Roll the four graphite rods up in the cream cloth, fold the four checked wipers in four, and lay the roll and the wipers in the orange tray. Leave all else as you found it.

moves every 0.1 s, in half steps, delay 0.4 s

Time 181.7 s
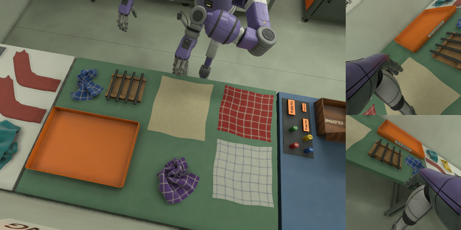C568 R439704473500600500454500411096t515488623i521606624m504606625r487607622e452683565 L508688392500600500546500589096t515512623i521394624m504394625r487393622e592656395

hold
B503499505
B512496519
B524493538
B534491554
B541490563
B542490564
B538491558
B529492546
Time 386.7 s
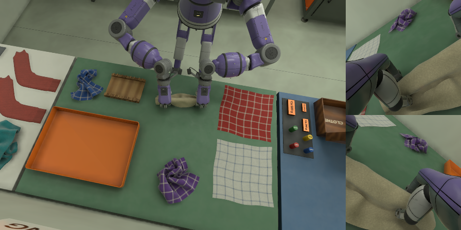C568 R493737361503600502500502400005t515527623i521548625m505545623r488545620e434683434 L534737361496600501501499600011t515479624i517451625m504455625r488454621e610682399

R500506500
Rm500495498
R500504500t502523494 L498506503500500500500
R500504497
L498504499
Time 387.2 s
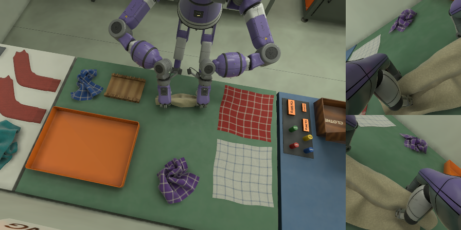C568 R493737360503600502500502400004t516527623i521548625m505545624r488545620e434683434 L534737360496600501501499600009t515477624i519451625m504455625r488455620e611682399

hold
hold
Rt502522493
hold
hold
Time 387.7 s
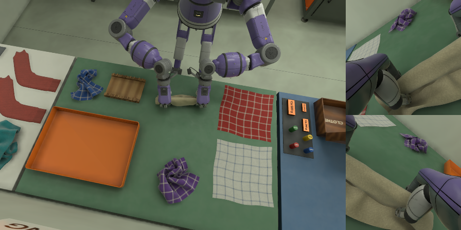C568 R493737360503600502500502400002t516528624i521547624m506544624r488544620e434683434 L534737361496600502500498600005t514475624i519453624m504457623r488456620e611682399

hold
hold
hold
L498506499
hold
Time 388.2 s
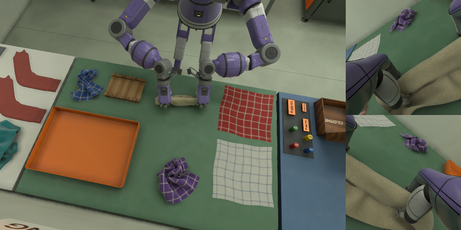C568 R493737361503600502500502400002t516528623i521547625m506544624r488544620e434683434 L534737361496600501500499600005t514474623i519452625m504457623r488456620e611682399

hold
hold
hold
hold
hold
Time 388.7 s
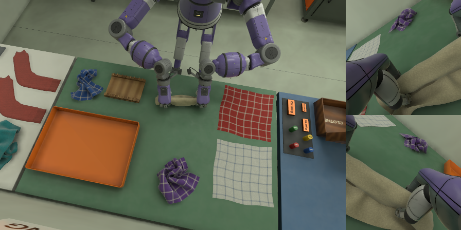C568 R493737361503600502500502400003t516528623i521548625m506544624r488544620e434683434 L534737361496600501500499600005t514474623i519451625m504457623r488456620e611682399

R501500498 L498502499
R501498498t501521495i498486494m499497499r500501500 L498498499t502480495i500514494m500502499
R501490498498498499500t501520495m499498499 L498490499t502481495i500513494
R500482500t501519496i499486494 L497482500t502482496r500499500
R501474498t502519496r499501501 L497476498t502482496i497513494
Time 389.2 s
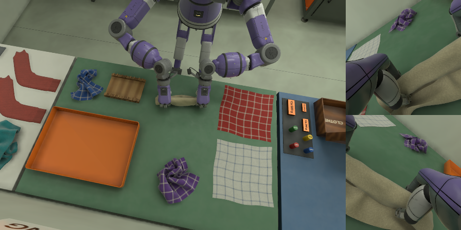C568 R493737361503600502500502400004t516528623i522550625m505543624r488544620e434683434 L534737361496600501500499600005t514474623i519452625m504457623r488456620e611682399

R500472497500502500500t502517496i498489495 L496472495500502500500t502483496i495509496m500501499
R496466492500504500500t502517496i496491496 L493466485500506500500
R494462488500508500500i497490496m501498499r500499500 L490462479500508500500r500499500
R491462484500508500500 L488462472500508500500t502484497
R491462481500508500500 L487462469500510500500
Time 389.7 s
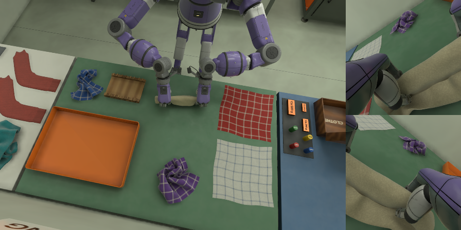C568 R492732360504600501500501400002t515528624i523547625m504544624r488546621e433682434 L534733360496600501500499600005t514475623i525454624m504457623r488455620e611681398

R488466475500510500500t502516496 L485464462500510500500i498510496r500499501
R486466471500510500500 L483466459500510500500e484472484
R485470465502510501500 L479470453500510500500
R485472462502508501500 L478472451500510500500
R485478465500506500500 L481478457500508500500
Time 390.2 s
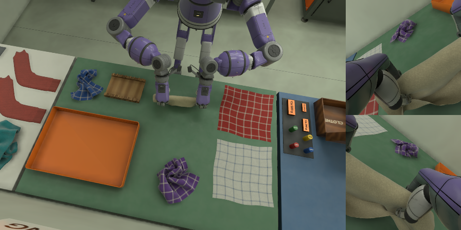C568 R490723356504600501492501400003t515529623i521549625m505544624r488545621e434678432 L531723352496600502508499600005t514474623i521452625m504457623r488454620e609676395

R488482472499506502500e506484487 L482484466500506500500
R493490485499504502500 L488492482
hold
R503500500
L499498502
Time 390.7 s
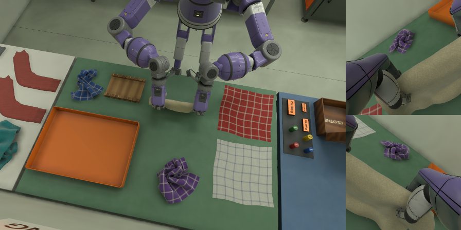C568 R485717347504600501485502401004t514529623i521551626m505543624r488545621e436674428 L526717341497600503515498599004t514473623i521452625m504457623r488453621e603671392

hold
L499500502
hold
hold
hold
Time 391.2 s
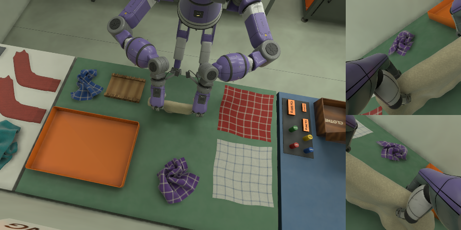C568 R485716347504600501485501401004t514529623i521551626m505543624r488545621e436674427 L526717340497600502515498599004t514473623i521452625m504457623r488453621e602671392

hold
R498498486 L493498485498502499500
R492494470497502500500 L487496466497504500500
R486492451494504501500 L481492447494504501500
R480492437494504501500 L477492435494504501500
R480492435494502501500 L474494433494504501500
R481494436493502503500 L475496434493502500500e451490490
R485496438492502501500 L477496438493502500500e452488491
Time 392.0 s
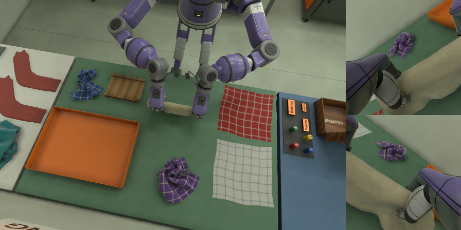C568 R484716343503600500484500401004t515529623i521551626m505543624r488545621e439673425 L524716336496600501517500599004t514473623i521452625m504457623r488453621e599670391

R486498439492500501500 L481498440492502501500e452488491
R486502439492500501500 L481502440492500501500
R486504439493500503500 L481504440492500501500
R487508445493500503500 L483510447494500501500
R490510454 L487512456494500501500
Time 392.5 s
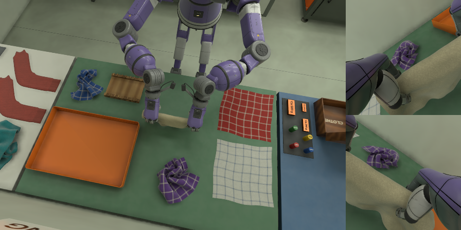C568 R478715326503600495481495402004t514529623i521551626m505543624r488545621e446672419 L519715318496600496519504598004t514473623i521452625m504457623r488453621e586668388

R495512472494500501500 L491512474
R501514488497500500500 L495514489
R504518501500500500500 L498518503500500500500
R505522506503500500500 L500524510503500500500
R506526512504500501500 L500528514504500498500
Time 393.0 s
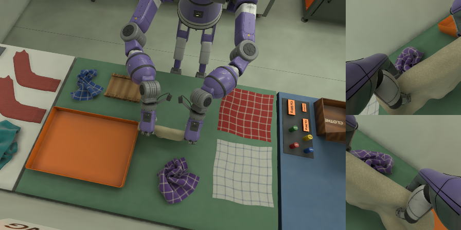C568 R474717313502600491481491402004t514529623i521551626m505543624r488545621e456670413 L515717305495600492519509598004t514473623i521452625m504457623r488453621e573667388

R506528516504500501500e495506504 L500530517506500499500
R506526516506500499500 L499526519506500499500
R506522516 L501524520506500499500
R507522517506498499500 L502524521506500499500
R506520519 L502520521504502498500
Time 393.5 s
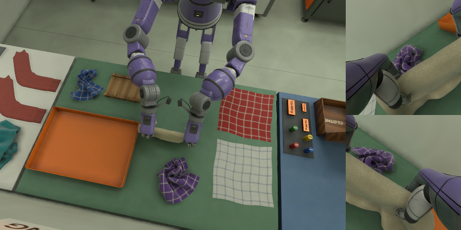C568 R475723314502600492481493402004t514529623i521551626m505543624r488545621e456673414 L515723306495600494519507598004t514473623i521452625m504457623r488453621e573670389

R508518520506500499500 L502520521504502498500
R507518522 L503520524506500499500
R508516523506500499500 L504518525506500499500
R508516523 L503516524504500498500
R507514522 L503516524504500498500
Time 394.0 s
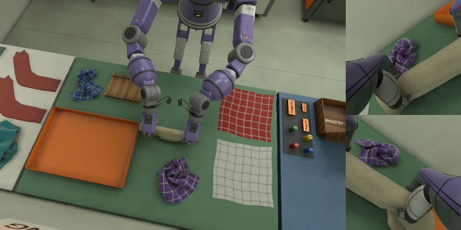C568 R476728319503600496481497402004t514529623i521551626m505543624r488545621e454675416 L516728311496600497520503598004t514473623i521452625m504457623r488453621e576673389

R507514522503500500500 L503514524
R507512522 L503514524503500500500
R505512521503498500500 L501512523
R506510519 L501512523503500500500e516502501
R508510520 L503510524
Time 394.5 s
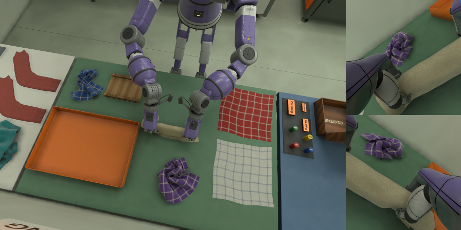C568 R477732324504600499481499402004t514529623i521551626m505543624r488545621e451678419 L517732316497600501519500598004t514473623i521452625m504457623r488453621e580675390

R507508517502500501500 L502508518
R505506513 L501506516
hold
R503500502
hold
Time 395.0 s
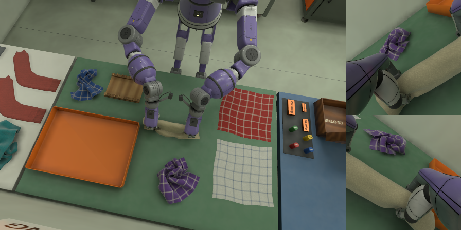C568 R478735330504600500481501402004t514529623i521551626m505543624r488545621e448680422 L518735322497600502519499598004t514473623i521452625m504457623r488453621e585677391

hold
Rt502515497i499487495m500499499 Lt502486497i499510496m501501500
R503500500t501507499i500497499m499509502r499509502 L498502503t502493499i500500499m500491503r499491501
Rt501493501i501518502m498527503r498524503 Lt501506501i501479503m499478503r498475503
Rt501484501i500529500m499536502r498536502 Lt501515501i500468501m499461503r499466501
Rt501482501i499527499m500526500r501525500 Lt501517501i499469499m500472500r501477499
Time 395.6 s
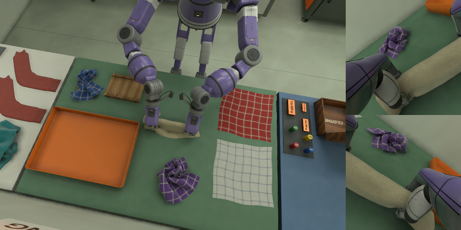C568 R478735330504600501481501402004t514529623i521552626m505543624r488545621e447680422 L518735322497600502519498598004t514473623i521452625m504457623r488453621e585677391

Rt500485500i499520497m501514499r502511498 Li499481497m501486499r501490498
Rt500495500i500508498m500507499r502506498 Lt500505500i500492498m500494499r500494499
Rm500504499 Li500498499m500496499
Lt500499500r500497500
hold
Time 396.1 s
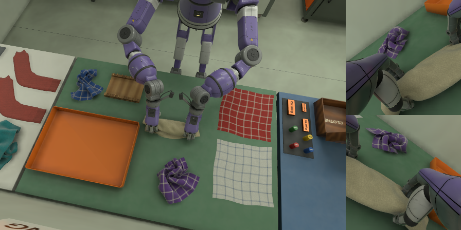C568 R478735330504600501482501402057t515509625i521583626m504580626r487579622e447680422 L518735323497600502519498598057t515490625i521417626m504420626r488420622e585677391

hold
hold
hold
R500502500
L501502498
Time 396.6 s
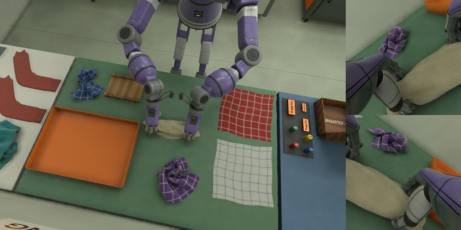C568 R478735330504600501482501402059t515510625i521583626m504583625r488584622e447680422 L518735323497600502519498598059t515490625i521416625m504416625r488416622e585677391

R500502497 L500502497
R499500494 L498500496
R499500494 L497500493
R499500494 L499500492
R499500494 L500500493
R500500493 L499498494
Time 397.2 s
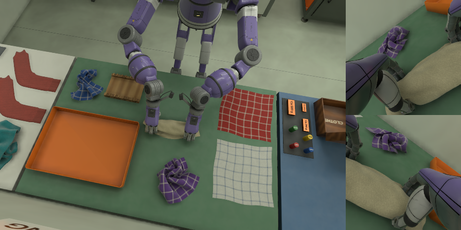C568 R478735330503600501482501402059t515510625i521583626m504583625r488584622e448680421 L518736322497600502519498598059t515490625i521416625m504416625r488416622e585677391

R497500493 L499500494
R497500493 L499500494
R497500493 L499500494
R499500494 L497500493
R499500494 L497500493
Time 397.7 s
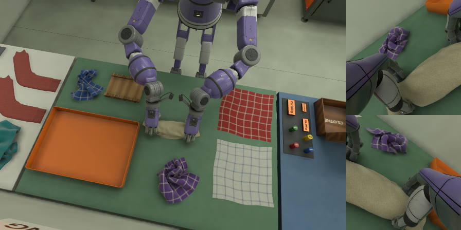C568 R478735328504600501482502402059t515510625i521583626m504583625r488584622e449680421 L518736321497600502519498598059t515490625i521416625m504416625r488416622e583677391

R499500494t500501499 L499500494
R500500493 L499500494
R499500494 L499500494
hold
R498500499 L500500497
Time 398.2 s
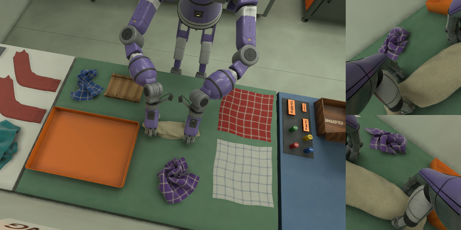C568 R477735327504600501482502402059t515510624i521584626m504583625r488584622e450680420 L517736319497600502519498598059t515490625i521416625m504416625r488416622e581677390

hold
Rt499501501 L500500500
hold
hold
Rt500502500
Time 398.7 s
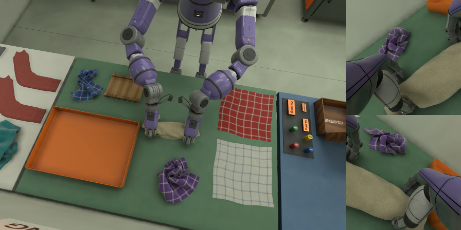C568 R477735326504600501482501402058t515510624i521584626m504583625r488584622e451679419 L517736318497600502519498598059t515490625i521416625m504416625r488416622e580676390

Rt500498500i500503500m500503500r500503500 Lt500503500i500498500m500497500r500497500
R500500500
R500498500t500497500 L500498503i500498500
R500492503500502500500 L501492506
R500486503 L503486507
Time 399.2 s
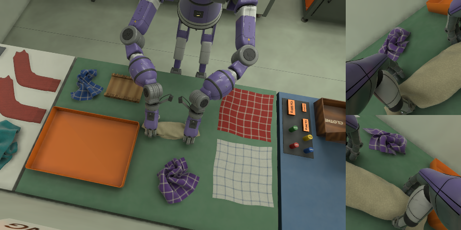C568 R477735326504600501482501402060t514509625i521585626m504585625r488585622e451679419 L517736318497600502519498598061t515491625i521415625m504415625r487415622e581676390

R500482503e491486499 L501480506
R500476503 L501474506
R500466503499500502500 L499464504498500499500
R500460503 L502458504
R500454503499500502500 L502456504498500499500
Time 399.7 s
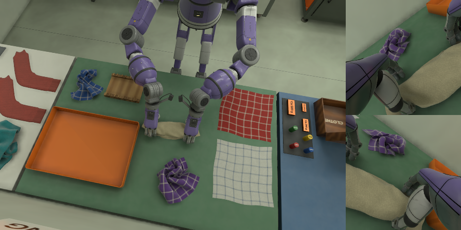C568 R477733327503600501481501402064t514507625i521586626m504586625r488586622e450678419 L518733320497600502519498598064t515492625i521414625m504414625r487413622e582676390

R501450508 L506452509500500497500e516476494
R506446523500500503500 L510446524500500497500e529472493
R509442540 L519442540500500497500e544474497
R513440562 L527440556e557476503
R515438579502500501500 L534438570
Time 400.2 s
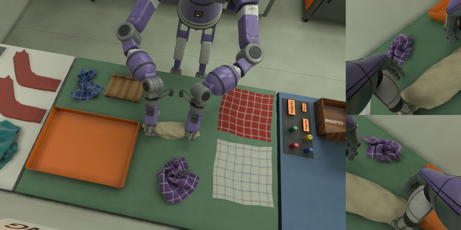C568 R478722328502600500481500402064t514507625i521586626m504586625r488587622e447674420 L518722321498600501519500598064t515492625i521414625m504414625r487413622e586671389

R517444587 L538446578501500498500
R518454593 L541456585
R518468593502500501500e465488529 L541466585
R519478591e468488529 L540478586e556490517
R521484593 L539484588e551490518
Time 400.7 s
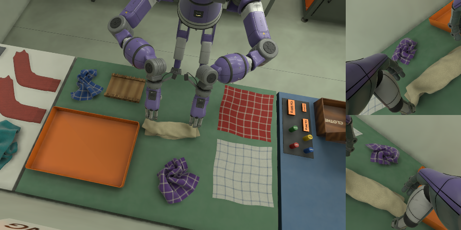C568 R481707344501600499480499402064t514507625i521586626m504586625r488587622e436669426 L525707336499600500519501598064t515492625i521414625m504414625r487413622e600666390

R520486594 L539486591e551492521
R519490601 L542490597e552494524
R519492599 L541494595
R517496580 L531496578
R512500557 L521500554
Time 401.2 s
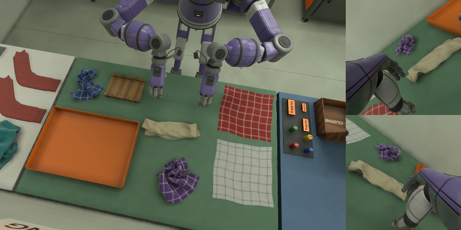C568 R486700371500600499480499402064t514507625i521586626m504586625r488587622e428668434 L537700361500600499519501598064t515492625i521414625m504414625r487413622e615664395

R507502529 L511502527
hold
hold
L500500500
hold
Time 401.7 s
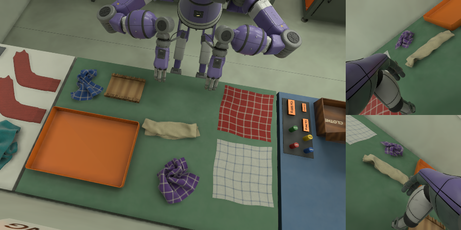C568 R489700386500600499480499402064t514507625i521586626m504586625r488587622e425668438 L543700376500600500519500598064t515492625i521414625m504414625r487413622e623663399

B500502500
B500506500
B500510500
B500514500
B500517500
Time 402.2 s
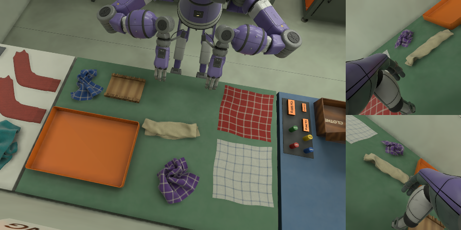C568 R489700386500600500480500402064t514507625i521586626m504586625r488587622e425668438 L543700376500600500519500598064t515492625i521414625m504414625r487413622e623663399

B500521500
B500524500
B500527499
B500529499
B500532500
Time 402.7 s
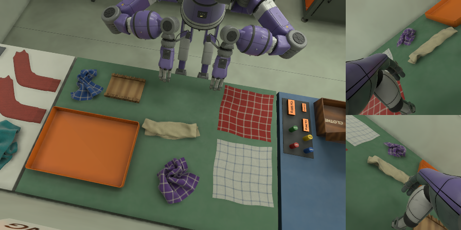C568 R496700385500600500480500402064t514507625i521586626m504586625r488587622e432668436 L550700374500600500519500598064t515492625i521414625m504414625r487413622e631663398

B500534500
B500536500
B500537499
B500539500
B500540500
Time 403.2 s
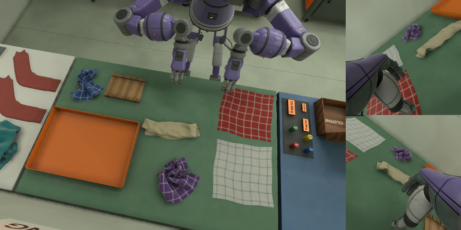C568 R512700382500600500480500402064t514507625i521586626m504586625r488587622e448668434 L566700371500600500519500598064t515492625i521414625m504414625r487413622e646663395

B500541500
B500541499
B500541499
B500539500
B500538500
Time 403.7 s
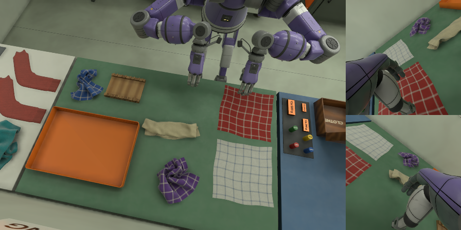C568 R532700378500600500480500402064t514507625i521586626m504586625r488587622e468668430 L586700367500600500519500598064t515492625i521414625m504414625r487413622e666663391

B500537500
B500536499
B500534499
B500531500
B500530500
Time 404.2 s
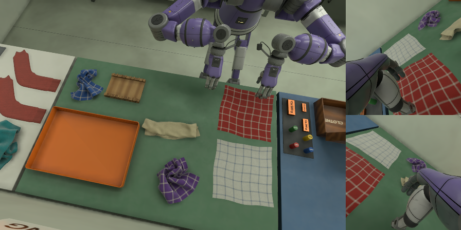C568 R554700374500600500480500402064t514507625i521586626m504586625r488587622e488668426 L608700363500600500519500598064t515492625i521414625m504414625r487413622e686663387

B500526500
B500524500
B500520500
B500517500
B500513500
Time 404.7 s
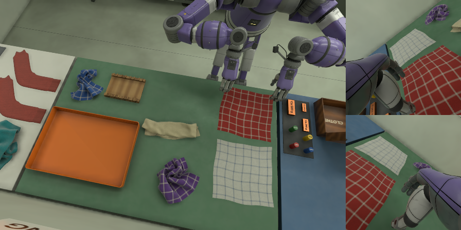C568 R568700371500600500480500402064t514507625i521586626m504586625r488587622e504668423 L621700360500600500520500598064t515492625i521414625m504414625r487413622e702663383

B500509500
B500505499
hold
hold
hold
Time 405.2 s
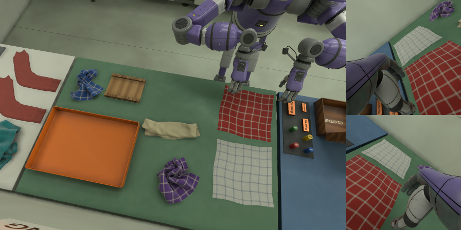C568 R576700369500600500480500402064t514507625i521586626m504586625r488587622e512668421 L630700359500600501520500598064t515492625i521414625m504414625r487413622e710663382

hold
hold
R498514489t501503500i500497500m500496500r500496500 L498514489t500497499i500505500m500504500r500504500
R496528478t501509500i500491500m500491500r500491500 L496528475500502500500t500492499i500510500m500509500r500509500
R493546468500502500500t501502500i500499500m500499500r500495500 L493546461500504500500t500490500i500506500m500510500r500510500
R491558460t500507500i500497500m500499500r500496500 L492556453497504500500t500495500i500505500m500505500r500505500
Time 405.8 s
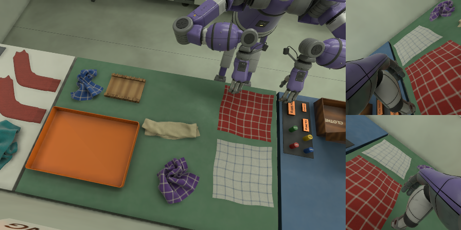C568 R576700369500600500480500402064t514507625i521586626m504586625r488587622e512668422 L630700359500600500520500598064t515492625i521414625m504414625r487413622e710663382

R492562463499504502500t500502500i500496500m500496500r500497500 L492562455t500496500i500503500m500503500r500503500
R493564471t500503500i500495500m500495500r500496500 L494564464497502500500t500499500m500501500
R495564479498502499500t500503500i500495500m500495500 L493564471499504502500t500493500i500505500m500503500
R494564484498502499500t500505499m500499500e504522508 L496564475t500499500i500501500m500501500e495522504
R496560488t500511498i500494499m500498499e505518506 L497560481t500494500i500503500m500502500e495518504
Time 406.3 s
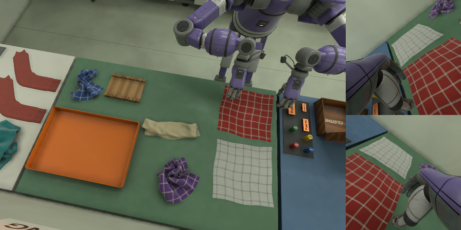C568 R574712361500600500478500402050t515515625i521580626m504581625r488579622e514674422 L628711349500600500522500598045t515483624i521423625m504423625r488423622e709669382

R497556493500502500500t500501500i500498500m500499500 L498554486498502499500t500502500i500498500m500499500
R500546497i500501500 L499546494
R498538499 L500540497
R500530500 L500532500
R499528502 L500526500t500501500
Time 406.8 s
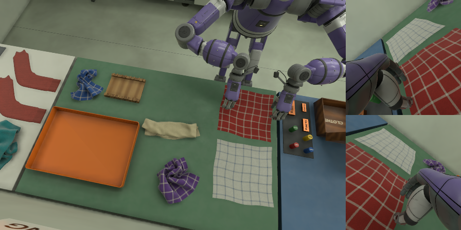C568 R573726357500600500477500403037t515523624i521573625m504576625r488576622e515680423 L627726343500600500524500597037t515478624i521427625m504426625r488424622e707675384

R500518500 L500516500
R500510500 L500510500
hold
L500502500
R500500500
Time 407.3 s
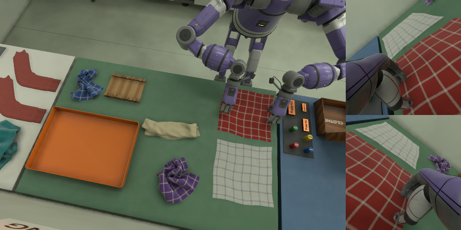C568 R573735357500600500476500403041t515519624i521575625m504576625r488576622e516683425 L627735343500600499525501597042t515481624i521425625m504424625r488424622e707679385

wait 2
R500502500 L500502500
R500506500 L500506500
R500508500 L500508500
R500508500 L500508500
R500508500 L500508500
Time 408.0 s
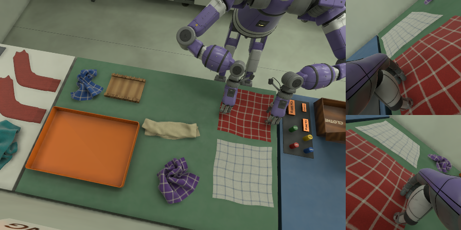C568 R573736357500600500476500403041t515519624i521575625m504576625r488576622e517684425 L627736343500600499524501597042t515482624i521425625m504424625r488424622e707679385

hold
L502510501
L502508501
hold
Lm500500501
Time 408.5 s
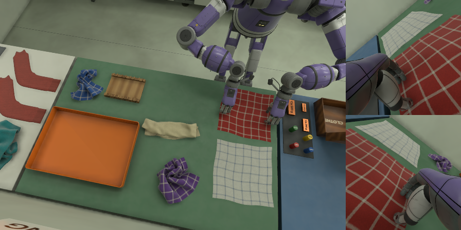C568 R573737357500600500476500403042t515518624i521575625m504575625r488576622e517684425 L627737343500600499524501597042t515482624i521425625m504424625r488424622e706680385

Rm500500501 Lt501500501
hold
Rt500503500i500498500m500498500r500497500 Lt501498500i500502500m500503500r500503500
R500506500t500505500i500495500m500495500r500495500 Lt500495500i500504500m500506500r500505500
R500506500500500500500r500495500 Li500504500r500505500
Rt500505500i500495500m500495500r500495500 Lt500495500i500504500m500505500r500505500
R500508500t500505500i500495500m500495500r500495500 L501508498t501495500i500504500m500505500r500505500
Ri500495500m500495500r500495500 L501506498t501495500i500504500m500505500r500505500
Rt500505500i500495500m500495500r500495500 Lt501494500i500504500m500505500r500505500
R498506499t500506500i500495500m500495500r500495500 Lt500494500i500504500m500505500r500506500
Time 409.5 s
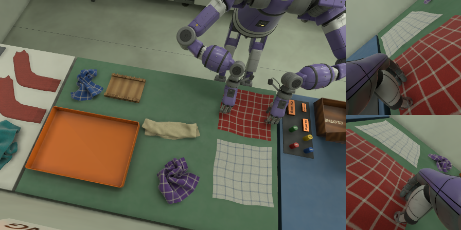C568 R573737357500600500476500403032t515522625i521569625m504569625r488569622e517684425 L627737343500600499525501597034t514479625i521430625m504431625r488431622e706680385

Ri500495500m500495500r500495500 L500508500t500494500i500504500m500505500r500506500
Rt501506500i500495500m500495500r500495500 Lt500493500i500504500m500505500r500506500
Rt500506500i500495500m500495500r500495500 Lt501493499i500504500m500505500r500506500
Rt500506500i500495500m500495500r500495500 Lt501492499i500504500m500505500r500506500
R498508499t500507500i500495500m500495500r500495500 Lt501493499i500505500m500505500r500506500
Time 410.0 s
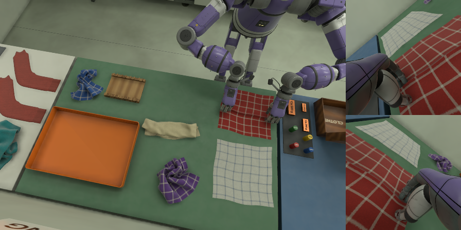C568 R573737357500600500476500403019t515527625i521561625m504561625r488561622e517684425 L627737343500600499525501597021t514474625i521436625m504439625r488439622e706680385

Rt500507500i500494500m500495500r500494500 Li500505500m500505500r500506500
Rt501507500i500494500m500495500r500494500 Lt500496500i500505500m500505500r500506500
Ri500494499m500494500r500494500 Lt500496500i500505500m500505500r500505499
R500508500t501503499i500493498m500494500r500495500 Lt500495500i500506500m500505500
R499506502t501507498i500497499m500498499 Lt500494500i500506500m500505500
